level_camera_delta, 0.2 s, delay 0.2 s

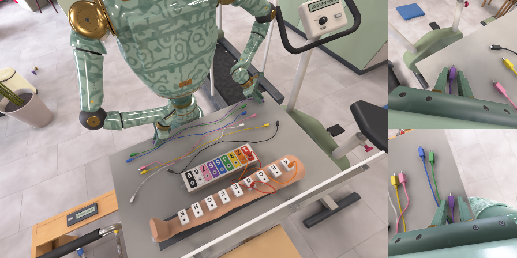R -267 808 459, -47 87 -16, -31 0 95, 25. L 313 809 702, 64 71 -30, -42 0 -91, 23. Base. Camera 825, -7 84 54, 100 9 0

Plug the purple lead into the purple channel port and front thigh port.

R500500500500500500475 L500500499500500500477 B500500500
